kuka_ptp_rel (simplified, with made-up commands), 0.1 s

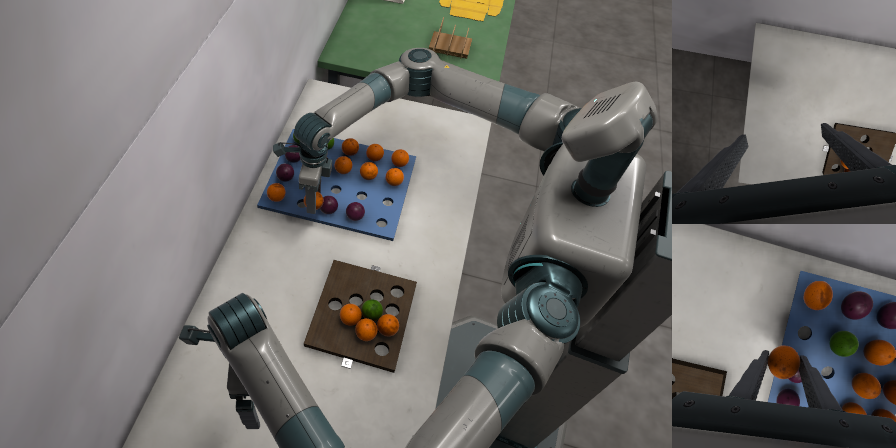R joints 84 21 -88 88 83 -89 55, 645 -61 890, 1 0 -100, 22 -98 0, 52. L joints 104 75 -86 106 -82 106 -124, 501 504 1073, 0 0 -100, 41 -91 0, 128. Torso joints 687. Camera 244 782 2079, 21 -54 -81, -92 -39 2

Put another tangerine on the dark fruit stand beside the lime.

R: PTP_REL {A1 0.11, A2 -0.72, A3 -0.16, A4 3.12, A5 0.16, A6 -0.19, A7 -0.19}
R: GRIP(50.2)
